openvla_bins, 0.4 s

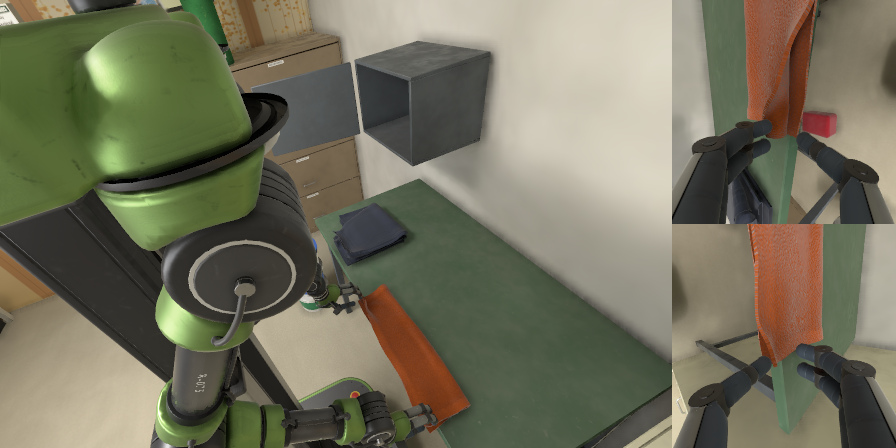R 223 499 767, 81 22 54, 46 -81 -36, 27, tips 0 -22 145, 12 21 147, -12 21 147. L 67 268 1091, 81 22 55, -46 81 36, 27, tips 0 22 146, 12 -21 147, -12 -21 146. Base. Camera 935, -18 -76 -63

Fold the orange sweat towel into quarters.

122 117 112 123 120 138 53 128 128 128 128 128 128 128 128 128 119 113 119 123 121 138 53 128 128 128 128 128 128 128 128 128 128 128 128
